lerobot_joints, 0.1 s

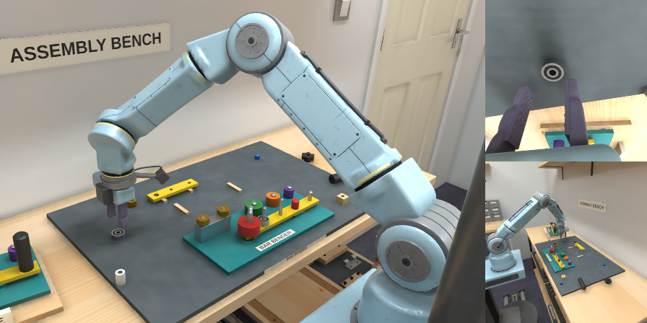R joints -5 49 28 89 -44 57 -60, 591 219 65, 0 0 -100, -100 1 0, 38. Torso joints 497. Base. Camera -161 614 622, 64 -63 -44, -68 -73 5
{"j1.pos": -4.9, "j2.pos": 49.4, "j3.pos": 28.3, "j4.pos": 89.4, "j5.pos": -43.7, "j6.pos": 56.6, "j7.pos": -60.3, "grip.pos": 52, "t1.pos": 496.7, "forward.pos": 0.0, "left.pos": 0.0, "turn_left.pos": 0.0}

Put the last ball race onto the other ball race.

{"j1.pos": -5.0, "j2.pos": 49.8, "j3.pos": 28.2, "j4.pos": 89.2, "j5.pos": -43.7, "j6.pos": 56.1, "j7.pos": -60.0, "grip.pos": 52, "t1.pos": 496.7, "forward.pos": 0.0, "left.pos": 0.1, "turn_left.pos": 0.0}
